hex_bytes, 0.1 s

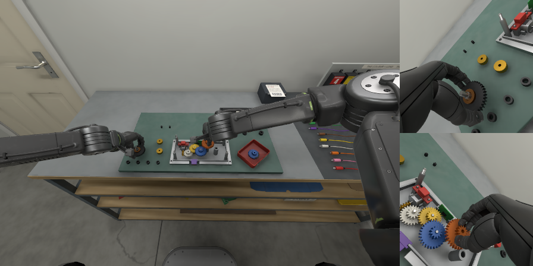R 31 467 369, 0 100 0, -17 0 99, 14, tips 12 23 104, 20 50 105, 5 51 105, -8 35 50, -18 34 45. L -246 495 344, 0 100 0, -18 0 -98, 51, tips 13 -8 104, 20 -72 105, 5 -71 106, -9 -36 47, -18 -35 43. Base. Head 0 49. Camera 556, 0 75 66, 100 0 0

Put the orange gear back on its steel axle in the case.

805801818800800800FF18008008008008008008008008008008008008008008008008008008008008008E47F4801800800800800800800800800800800800800800800800800800800
